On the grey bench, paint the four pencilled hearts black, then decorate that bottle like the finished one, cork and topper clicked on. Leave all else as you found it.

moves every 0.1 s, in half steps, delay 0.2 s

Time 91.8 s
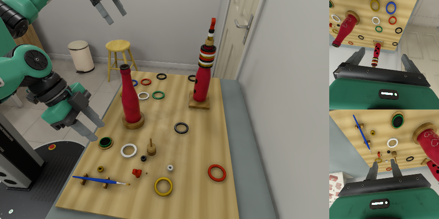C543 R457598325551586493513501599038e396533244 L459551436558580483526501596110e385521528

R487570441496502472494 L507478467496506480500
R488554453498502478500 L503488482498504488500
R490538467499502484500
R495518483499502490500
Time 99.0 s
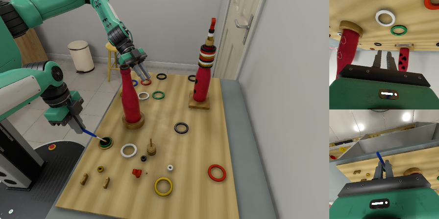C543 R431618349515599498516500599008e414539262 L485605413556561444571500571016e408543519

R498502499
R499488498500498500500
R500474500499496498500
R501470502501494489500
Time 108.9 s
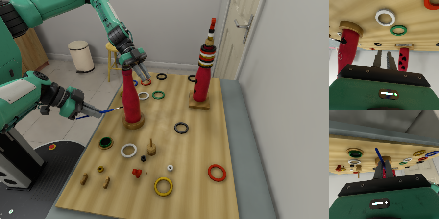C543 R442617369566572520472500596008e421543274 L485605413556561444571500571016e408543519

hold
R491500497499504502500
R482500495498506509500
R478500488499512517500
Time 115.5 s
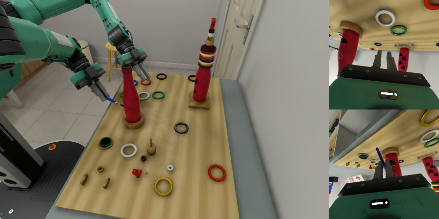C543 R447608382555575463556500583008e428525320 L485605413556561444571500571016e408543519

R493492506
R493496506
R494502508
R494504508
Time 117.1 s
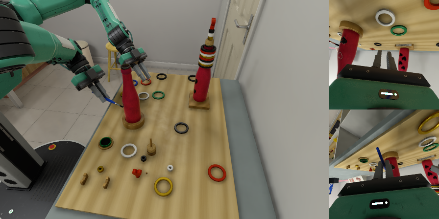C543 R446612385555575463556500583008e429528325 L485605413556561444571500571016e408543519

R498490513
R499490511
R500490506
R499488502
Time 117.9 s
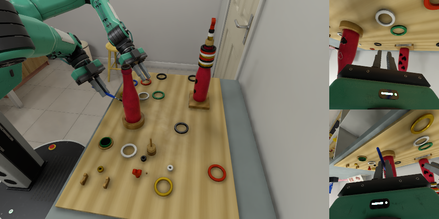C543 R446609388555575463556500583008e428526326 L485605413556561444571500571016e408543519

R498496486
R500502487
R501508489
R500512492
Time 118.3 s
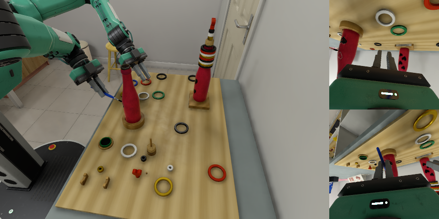C543 R445608386555575463556500583008e428525324 L485605413556561444571500571016e408543519

R500504492
R501494489
R502486487
R502486487
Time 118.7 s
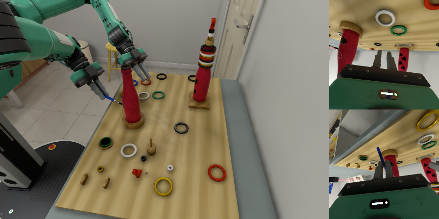C543 R446609384555575463556500583008e429526323 L485605413556561444571500571016e408543519

R503496491
R502508493
R498514501
R493514506
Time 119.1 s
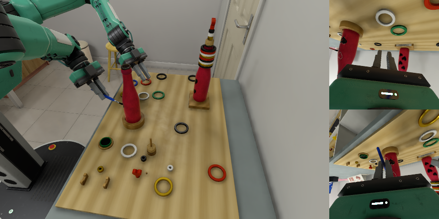C543 R447609382555575463556500583008e428525321 L485605413556561444571500571016e408543519

R492514509
R492512509
R493504511
R495494512
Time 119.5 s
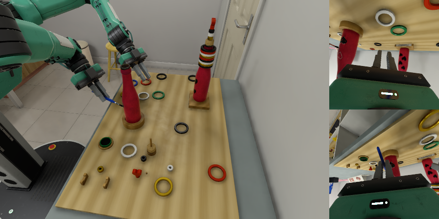C543 R446612384555574463556500583008e429527324 L485605413556561444571500571016e408543519

R498488513
R498486513
R498488509
R499488502
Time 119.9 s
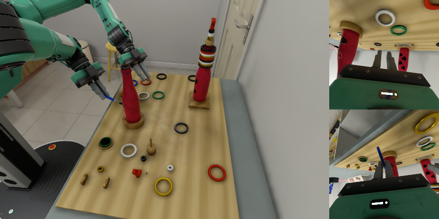C543 R445610387555575463556500583008e429527326 L485605413556561444571500571016e408543519

R498490492
R498494486
R500502492
R499506498
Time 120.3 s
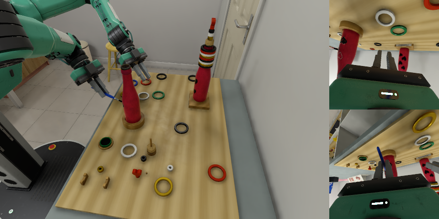C543 R445609386555575463556500583008e428526325 L485605413556561444571500571016e408543519

R499506496
R499506490
R500506485
R500506487
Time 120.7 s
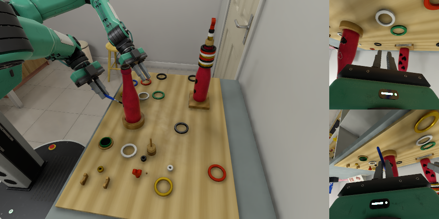C543 R445610386555574463556500583008e429527325 L485605413556561444571500571016e408543519

R500500492
R500492494
R502486493
R502484491
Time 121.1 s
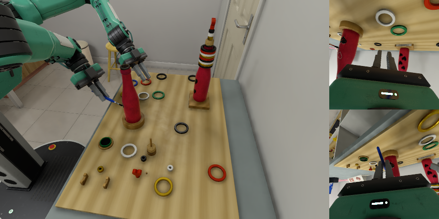C543 R446610384555575463556500583008e429526323 L485605413556561444571500571016e408543519

R500490492
hold
R499498498
hold
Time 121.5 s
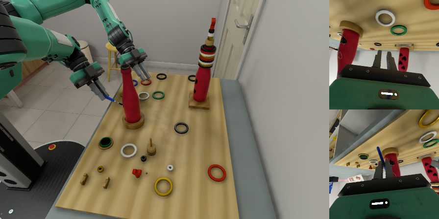C543 R446609383555575463556500583008e428525322 L485605413556561444571500571016e408543519

R497498497
R491498492503498503500
R485500486504496505500
R480504475506492513500
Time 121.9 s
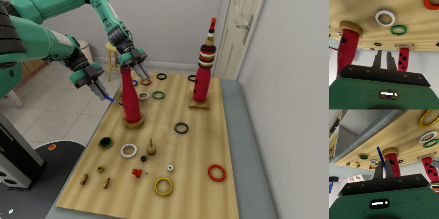C543 R446609382555575464555500583008e428525320 L485605413556561444571500571016e408543519

R477510465508486519500
R480510454509484524500
R480510447510482526500
R480510446511482528500
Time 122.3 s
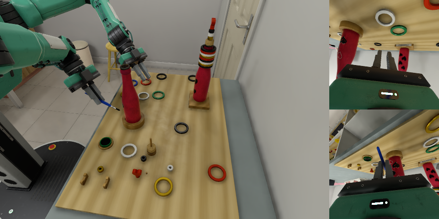C543 R442610375548583472548502588008e428526307 L485605413556561444571500571016e408543519

R479510444511480528500
R480506446511480528500
R480504446511482528500
R477504444511482528500e464516408
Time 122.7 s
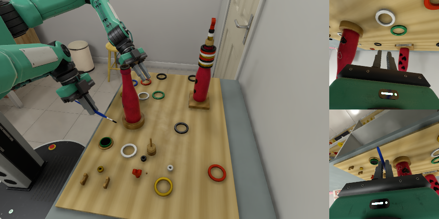C543 R438613364532593485534503594008e424529285 L485605413556561444571500571016e408543519

R475504445511482528500
R477504452510484526500
R480508462509486522500
R486514475506490513500
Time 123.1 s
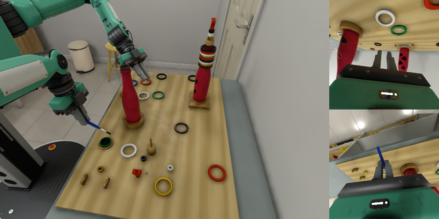C543 R433614353514599496521501598008e416533267 L485605413556561444571500571016e408543519

R492518486502494508500
R496518495
R498516501
R498510501
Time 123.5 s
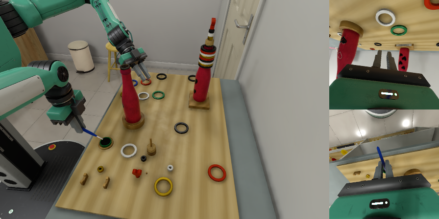C543 R431617350507600499515500599008e413537262 L485605413556561444571500571016e408543519

R498500499
R498486499
R499472502499502498500
R498468515497506490500
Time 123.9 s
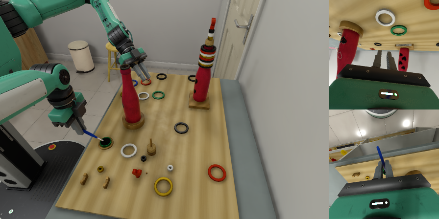C543 R431618350507600499516500599008e414537262 L485605413556561444571500571016e408543519

R497472532493512483500e521470544
R500484554491516478500e537466576
R502494570490518474500
R505506578489520472500
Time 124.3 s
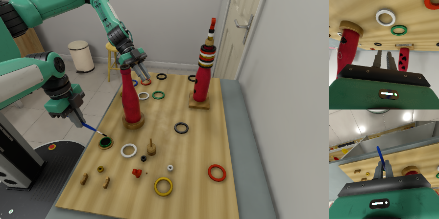C543 R431613354515599495522502598008e415533267 L485605413556561444571500571016e408543519

R508516577489522470500
R512522574489522470500
R514526573489522470500
R517528570489522470500
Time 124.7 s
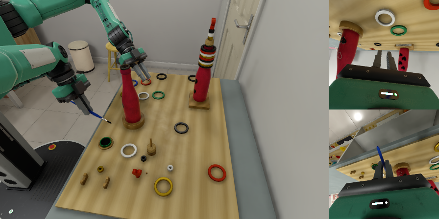C543 R434615373535592481539504592008e428529299 L485606413556561444571500571016e408543519

R519530563491520469500
R521526548493516475500
R522520531494512481500
R520510511497508489500
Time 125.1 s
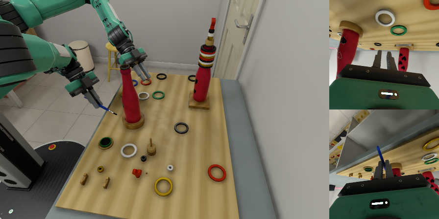C543 R438622386549581468553501585008e431533325 L485606413556561444571500571016e408543519

R516504497
R508500493
hold
hold
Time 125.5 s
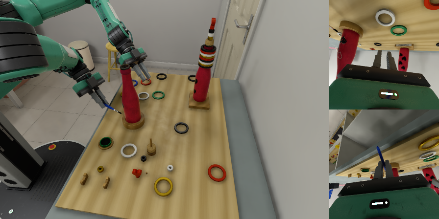C543 R442624387552578465556500583008e431535328 L485605413556561444571500571016e408543519

hold
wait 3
R506502486
R513504475
R514504477
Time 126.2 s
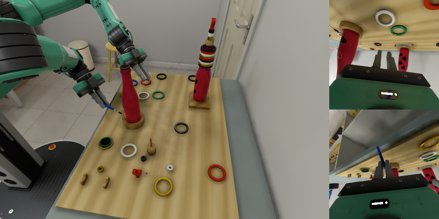C543 R442624387552578465556500583008e431535327 L485605413556561444571500571016e408543519

R511502486
R507500496
R506498500
R506492498
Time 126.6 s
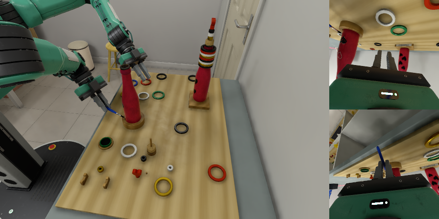C543 R445625383552578465556500583008e431535324 L485605413556561444571500571016e408543519

R505488494
R506484492
R505484490
R504486493
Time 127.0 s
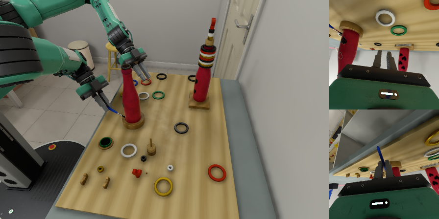C543 R446624383551578465556500583008e431534324 L485605413556561444571500571016e408543519

R501488498
R498488501
R495488504
R493492506
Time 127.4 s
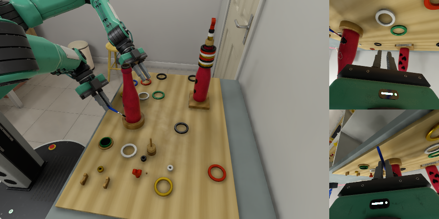C543 R447621382552578465556500583008e431532322 L485605413556561444571500571016e408543519

R494494508
R494498508
R496502507
R495504506
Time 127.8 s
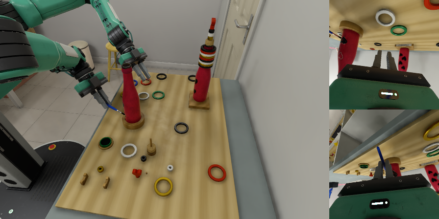C543 R446620383552578465556500583008e430532323 L485605413556561444571500571016e408543519

R497506503
R494510500
R492514494
R493516492
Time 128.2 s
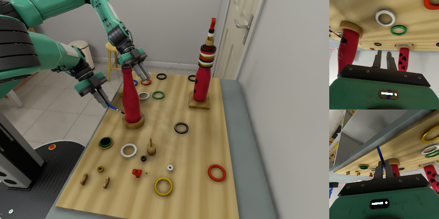C543 R446621385552578465556500583008e430532324 L485605413556561444571500571016e408543519

R500514494
R504508499
R505502503
R501498504
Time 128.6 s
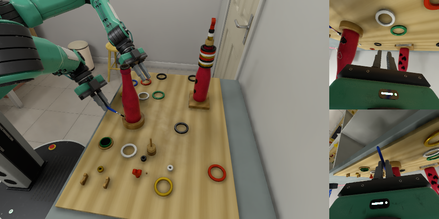C543 R445624384552578465556500583008e431535325 L485605413556561444571500571016e408543519

R498494507
R497492509
R499492511
R500494508
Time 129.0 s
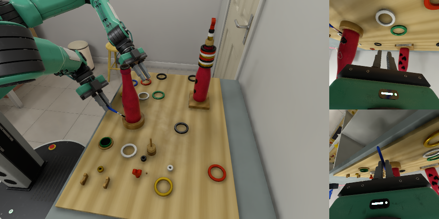C543 R445624385552578464556500583008e431535326 L485605413556561444571500571016e408543519

R500494508
R500492508
R500490506
R501490504
